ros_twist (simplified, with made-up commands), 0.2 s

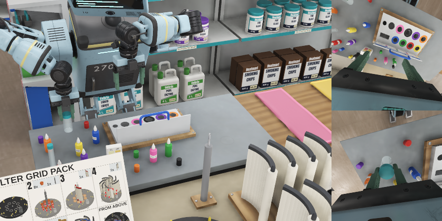R 357 -269 104, 0 0 -100, -1 100 0, 35. L 471 -29 280, 2 0 -100, -13 99 0, 92. Base. Camera 1914 -425 1142, -78 30 -55, 34 94 2

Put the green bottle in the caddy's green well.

right_twist: {linear: {x: -0.002, y: 0.000, z: 0.105}, angular: {x: 0.00, y: 0.00, z: 0.00}}
right_gripper: {position: 0.030}
left_twist: {linear: {x: 0.124, y: 0.106, z: -0.158}, angular: {x: 0.02, y: -0.07, z: 0.38}}
left_gripper: {position: 0.089}
cmd_vel: {linear: {x: 0.000, y: 0.000}, angular: {z: 0.00}}
